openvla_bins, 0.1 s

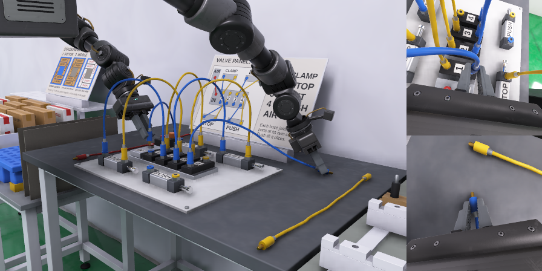R 334 91 1075, 50 85 16, -8 23 -97, 14. L -163 -6 1125, 48 83 -27, -67 16 -72, 15. Camera 345, 1 -97 -23

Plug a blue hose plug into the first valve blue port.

128 128 128 128 128 128 0 128 128 128 128 128 128 0
